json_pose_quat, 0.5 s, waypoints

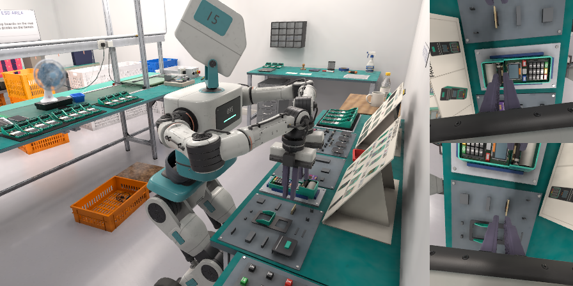R 443 -159 830, 0 0 -100, 100 -1 0, 13. L 450 -8 827, 9 0 -100, -99 -5 -9, 9. Base. Camera 659 -983 1361, -47 79 -39, 87 50 -3
{"right": {"position": [0.443, -0.159, 0.830], "rotation": [0.001, -0.712, -0.702, 0.000], "gripper": 0.013}, "left": {"position": [0.450, -0.008, 0.827], "rotation": [0.031, -0.723, 0.689, -0.033], "gripper": 0.009}, "base": [0.000, 0.000, 0.000]}

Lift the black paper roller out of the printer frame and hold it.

{"left": {"position": [0.457, -0.009, 0.820], "rotation": [0.033, -0.700, 0.712, -0.033]}}
